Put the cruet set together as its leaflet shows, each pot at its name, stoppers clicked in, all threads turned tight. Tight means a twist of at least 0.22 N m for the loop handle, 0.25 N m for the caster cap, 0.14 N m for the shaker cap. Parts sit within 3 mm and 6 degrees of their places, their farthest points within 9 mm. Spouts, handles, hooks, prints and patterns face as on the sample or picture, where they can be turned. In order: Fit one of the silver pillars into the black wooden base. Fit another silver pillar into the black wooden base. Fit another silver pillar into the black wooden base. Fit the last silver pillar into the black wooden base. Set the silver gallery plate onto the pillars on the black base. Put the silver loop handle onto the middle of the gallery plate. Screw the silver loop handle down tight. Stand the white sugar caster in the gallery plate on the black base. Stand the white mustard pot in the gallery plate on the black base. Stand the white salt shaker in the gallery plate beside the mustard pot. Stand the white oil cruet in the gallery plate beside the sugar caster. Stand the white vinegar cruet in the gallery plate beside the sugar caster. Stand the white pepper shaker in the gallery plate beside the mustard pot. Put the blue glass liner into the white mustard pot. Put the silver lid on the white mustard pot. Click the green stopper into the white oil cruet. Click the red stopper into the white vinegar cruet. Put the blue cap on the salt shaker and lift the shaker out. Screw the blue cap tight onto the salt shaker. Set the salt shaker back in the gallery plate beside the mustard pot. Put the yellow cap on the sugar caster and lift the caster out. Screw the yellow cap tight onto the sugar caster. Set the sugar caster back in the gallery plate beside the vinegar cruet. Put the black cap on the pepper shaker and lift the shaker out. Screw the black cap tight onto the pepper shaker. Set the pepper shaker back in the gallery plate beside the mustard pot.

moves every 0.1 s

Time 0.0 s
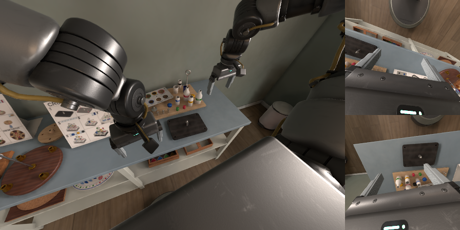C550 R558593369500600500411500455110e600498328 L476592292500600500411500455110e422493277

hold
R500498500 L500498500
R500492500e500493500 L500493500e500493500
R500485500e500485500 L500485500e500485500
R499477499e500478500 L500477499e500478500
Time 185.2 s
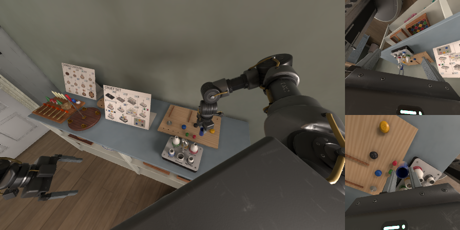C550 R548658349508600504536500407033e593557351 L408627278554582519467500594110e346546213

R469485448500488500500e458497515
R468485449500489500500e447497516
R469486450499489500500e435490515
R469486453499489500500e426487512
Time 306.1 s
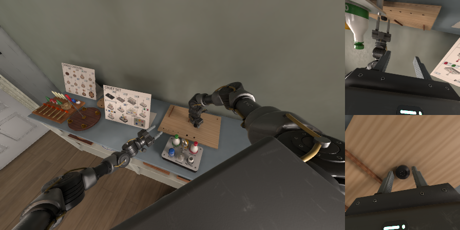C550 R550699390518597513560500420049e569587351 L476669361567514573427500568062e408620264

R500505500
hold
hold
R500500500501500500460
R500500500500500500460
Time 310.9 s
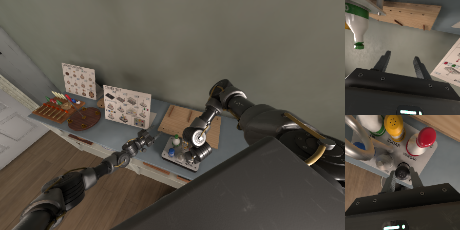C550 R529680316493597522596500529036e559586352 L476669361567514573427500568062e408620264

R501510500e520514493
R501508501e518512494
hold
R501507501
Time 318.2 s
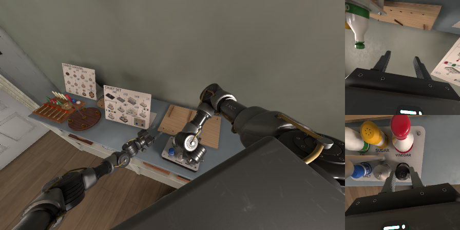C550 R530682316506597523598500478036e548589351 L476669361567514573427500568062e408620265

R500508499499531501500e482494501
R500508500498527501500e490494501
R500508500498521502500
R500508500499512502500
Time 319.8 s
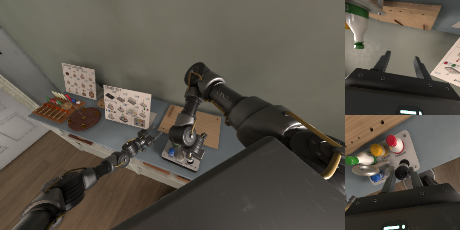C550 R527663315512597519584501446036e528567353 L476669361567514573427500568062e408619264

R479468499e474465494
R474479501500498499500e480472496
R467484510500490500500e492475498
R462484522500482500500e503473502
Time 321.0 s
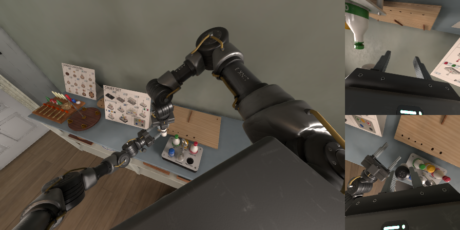C550 R485641348494598521595500530036e535540355 L476669361567514573427500568062e408620264

R465499529501485501500
R470506522501492501500
R477514515
R484520509
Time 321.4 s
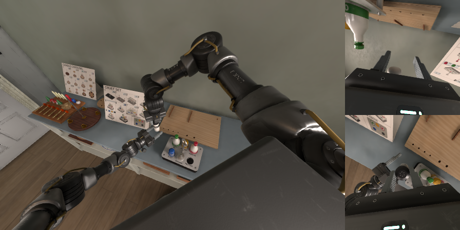C550 R475643356491597521592500540036e531543355 L476669361567514573427500568062e408620264

R492528504
R497532501
R500528500
R500521499
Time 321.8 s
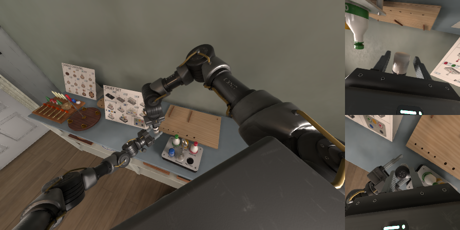C550 R473654357491597521592500540036e528552354 L476669361567514573427500568062e408620264

R501511499
hold
hold
R500499500
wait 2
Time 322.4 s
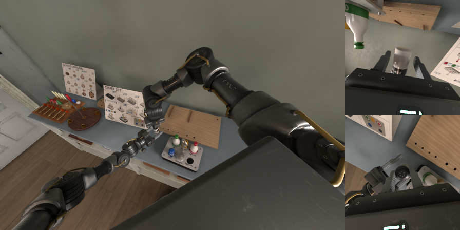C550 R473657357491597521592500540036e528554354 L476669361567514573427500568062e408620264

hold
L501500499
L502500498500500500460
L502500498500500500460
L501500499500500500460
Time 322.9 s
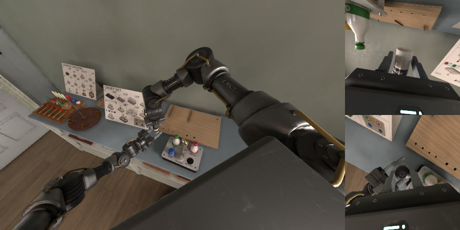C550 R473657357491597521592500540036e528554354 L477669360567514573427500568042e408620264

L500500500500500500460
L500499500500500500465
hold
hold
hold
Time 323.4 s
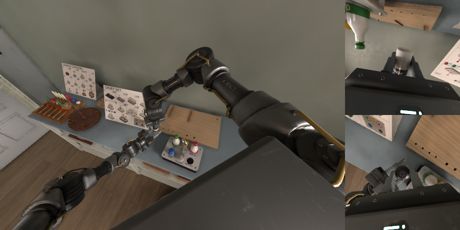C550 R473657357490597521592500540036e528554354 L477669360567514573427501568034e408620264

R500500500500512499500
R500500500500526499500
R501501500500541500500e481508493
R501501499500551500500
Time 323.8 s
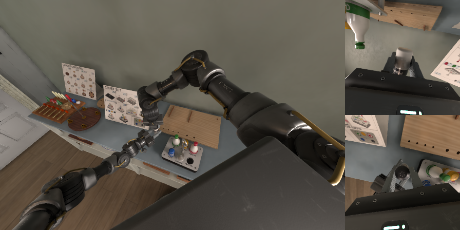C550 R473657357500597523600500501036e523556353 L477669360567515573427500568034e408620264

R501501499500556500500
R501501499500558500500e476506489
R501501499500558501500e475498488 L500500500e500502500
R501500498500558501500e477491489
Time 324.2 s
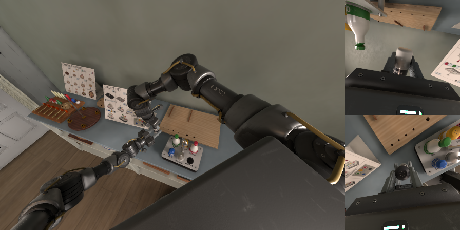C550 R473657357516597518578499437036e513557348 L477668360567515573426500568034e407619264

R500499498501558501500e482497491
R500501498501559501500e487502493
R500501498501558501500e493504496
R499500499501558501500e498505499
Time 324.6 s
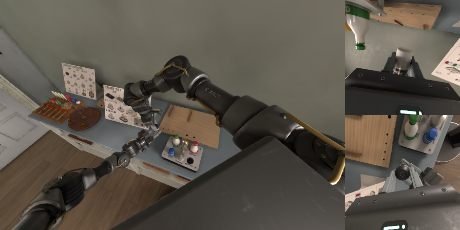C550 R474657356524597500500499400036e507558345 L477669360567514573427498568034e408620264

R499501498501558501500e504504502
R499501498501558501500
R499501498502559500500e515506508
R499501498501557500500
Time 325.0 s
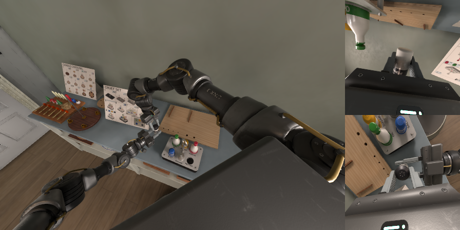C550 R473657356517597483429500430036e510560346 L477669360567513573427499568034e408620263

R499501499501548500500
R499501499501536500514e520507509
R499501499501521500500
R499500500 L501500500499500500500
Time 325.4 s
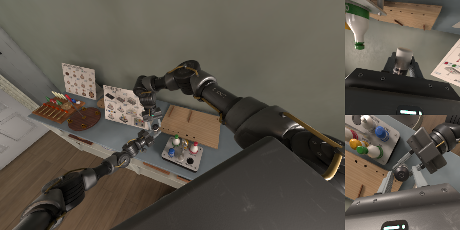C550 R473658355509597477406501467050e517563349 L477669360567514573426500568034e408620263

hold
L500500499
hold
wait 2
R501500499501488500500
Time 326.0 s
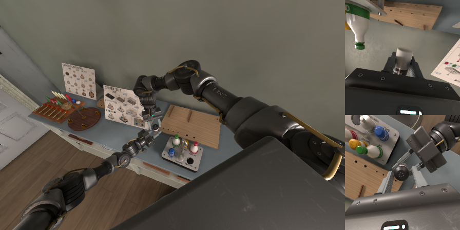C550 R473658356509597478406501467050e517563349 L477669360567514573426500568034e408620264

R501500499501474501500
R500500500502459501500
R500500501502449502500
R501500501501443502500e485481493
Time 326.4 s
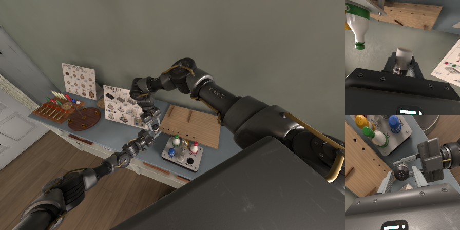C550 R473658356515598484426500433050e512560347 L477669360567514573426500568034e408620264

R501500501501443502500
R501500501500442502500
R501500501500443502500e500490501
R501500501500442502500
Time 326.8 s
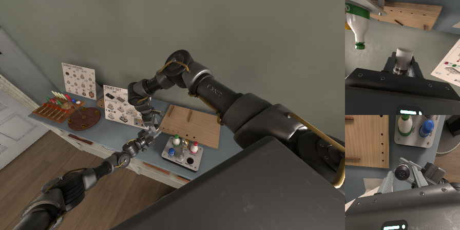C550 R473658356519598499495500400050e509553346 L477669360567514573427500568034e408620264

R500501500499442503500e511494507
R500501501498442502500e513497508
R499500501498442502500
R499500501498443502500e517496509
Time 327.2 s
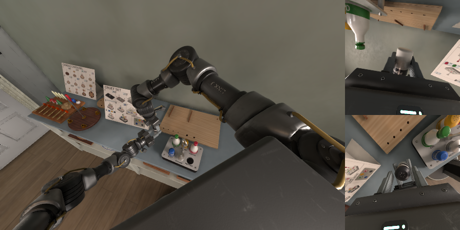C550 R473658357510599511575499433050e514551348 L477669360567514573427500568034e408620264

R499500500498442501500e522504510 Le501501500
R500500499497443501500e522506509
R500500500497442500500e520505509
R499500500497441500500
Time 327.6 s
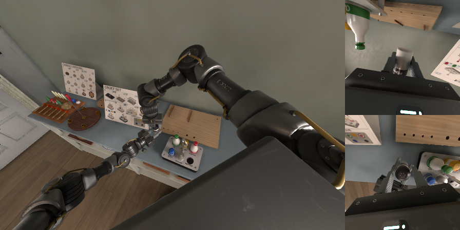C550 R473658357500599511600500505050e522552352 L477669360567514573427500568034e408620263

R499501499497441500500e514501506
R500500499498442499500
R500500499498442499500
R499500500498441498500e500496501
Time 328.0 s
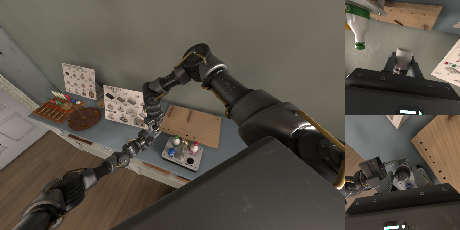C550 R473658356494600505566500575050e525550353 L477669360567514573426500568034e408620263

R500501499499441498500e500500500
R500501499499442498500e499503500
R500500499500442498500e496501498
R500500499500442498500e493499497
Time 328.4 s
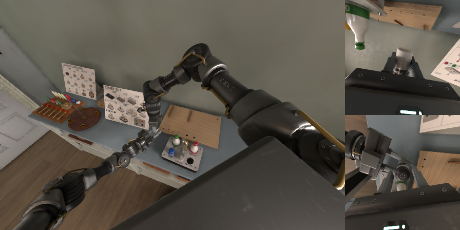C550 R473659356495600499493500600050e524551353 L477669360567514573426500568034e408620263

R500500500501442497500e492501498
R500500500501442497500e494503498 Le500501500
R500500500501444498500
R501501500501452499500e494496498
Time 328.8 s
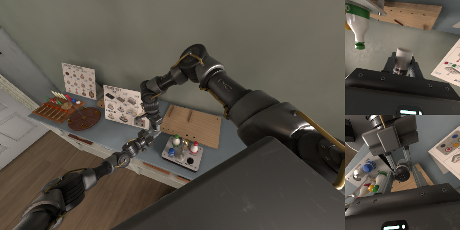C550 R473659356500600499425501566050e522551352 L477669360567514573427500568034e408620263

R501500500501462499460
R500500499501478500460
R500499500500491500460
R500500500500499500463
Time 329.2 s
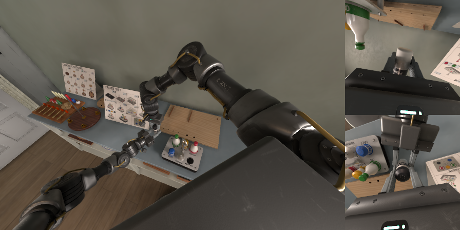C550 R473659356500600500407501536036e520549351 L477669360567514573426500568034e408620263

hold
hold
R499500500500513500500
R499500500500527500500
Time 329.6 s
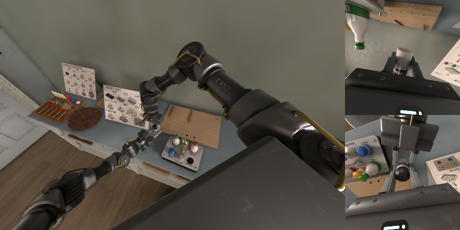C550 R473659356501600499409501541036e520549351 L477669360567514573427500568034e408620263

R499500500501543500500
R500500500501553500500
R500500500501559500500
R500500501501561500500
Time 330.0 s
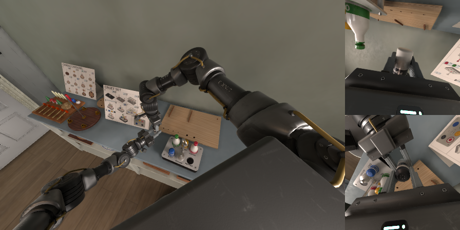C550 R473659356501600499454501589036e523555352 L477668360567513573427500568034e408620263

R500500500501560500500
R500500500501561500500
R500500500501562500500
R500500500501561500500
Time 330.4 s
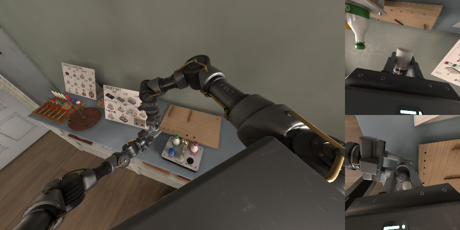C550 R473659356500600499534501594036e526561353 L477668360567513573427500568034e408620263

R500500500501560500500
R500500500501561499500
R500500499501561499500e500505499
R500500499501561499500e498501499
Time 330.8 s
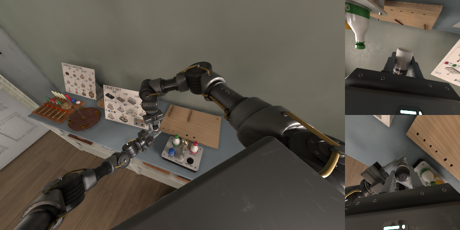C550 R473659356500600499588500548036e528566353 L477668360567513573427500568034e408620263

R499500499501561499500e498497499
R500500499500561499500
R500500500500561499500e498500499
R500500500500561500500e498498500
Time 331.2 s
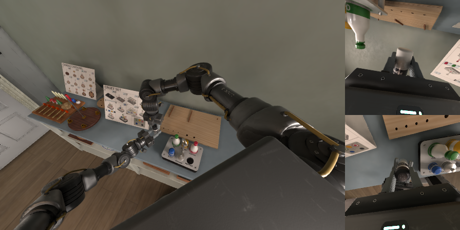C550 R473659356500600500591500458036e528567353 L477669360567513573427501568034e408620263

R500500500500561499500e497496499
R499500499500562499500e497502499
R499499499500561499500e497500499
R499500499500561500500e499501500
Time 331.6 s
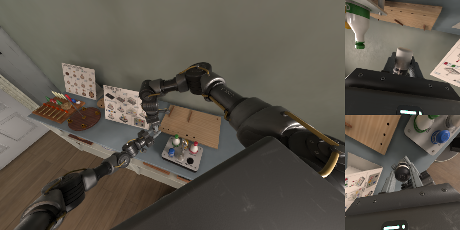C550 R473659356500600500531500405036e528566353 L476669360567513573426501568034e408620263

R499499500500561500500e499497500
R499500499500561500500e499501499
R499499499500561500500e498500499
R499500499500559500500
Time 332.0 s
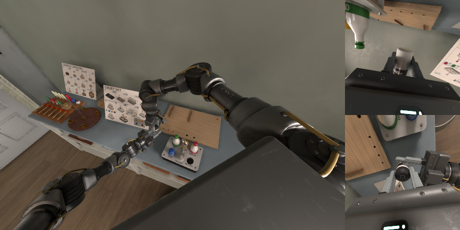C550 R473660356501600500450501413036e528567353 L476669360567514573426501568034e408620263

R499500500500550500500
R499500500500539500514e502507499
R499500500500523501500
hold
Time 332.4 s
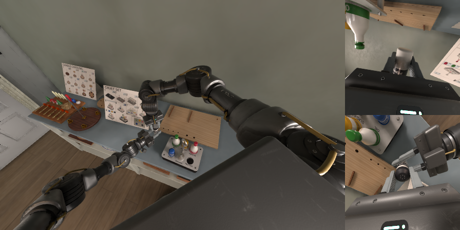C550 R473660356501600500414501450036e528569353 L476669360567514573426501568034e408620263

R500499500
hold
hold
hold
R500500500499488500500
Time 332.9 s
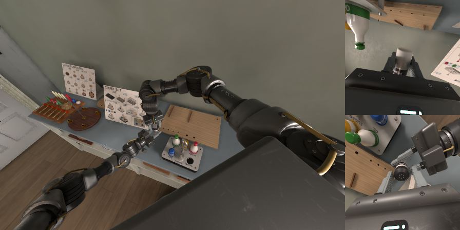C550 R473660356500600500412500453050e528569353 L477669360567514573427500568034e408620263

R501500500499474500500
R500500500500459500500
R500500499500449500500e495486501
R500500499500444500500
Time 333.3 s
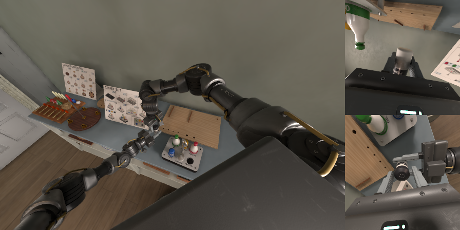C550 R473660356500600500444500417050e527566353 L477669360567514573426500568034e408620263

R500499500500442500500
R500499500500442500500
R500500499500442500500e494484499
R500500499500442500500
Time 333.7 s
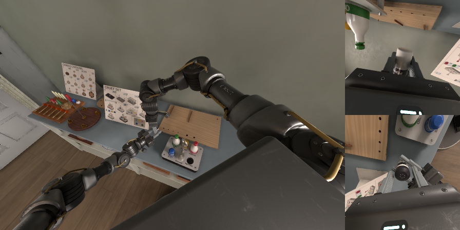C550 R473659356500600500519500402050e525560353 L477669360567514573426500568034e408620263

R500500500500441500500
R500499500500442500500
R500500500500443500500
R500499500500442500500e491484498
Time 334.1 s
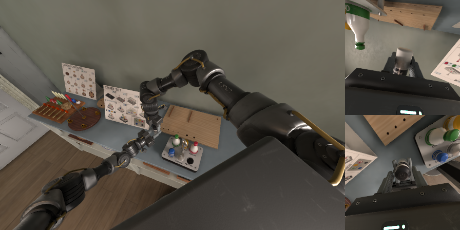C550 R473660356500600500583500445050e523555352 L477669360567514573426500568034e408620263

R501500500499442500500e493488498
R500499500500442500500e496493499
R500500499500441500500e499499500
R500500500500441500500e499500501
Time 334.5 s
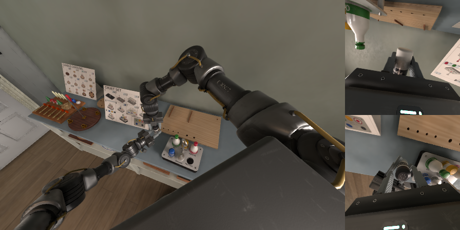C550 R473660356500600500598500521050e521552352 L477669360567514573427500568034e408620263

R500500500500442500500e500500501
R500499500499442500500e502501501 Le499501500
R500500500499442500500
R500499500500442500500e500500501
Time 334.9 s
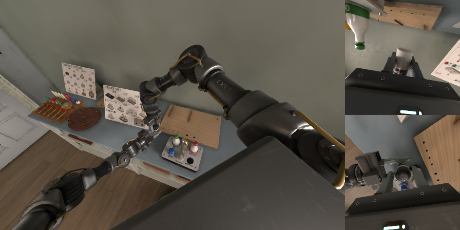C550 R473659356501600499554500584050e521551352 L477669360567514573427500568034e408620263

R500500500500442501500e502501501
R501500499500442500500e501501501
R500500500500442500500e499499500
R500499500500442500500e499498500
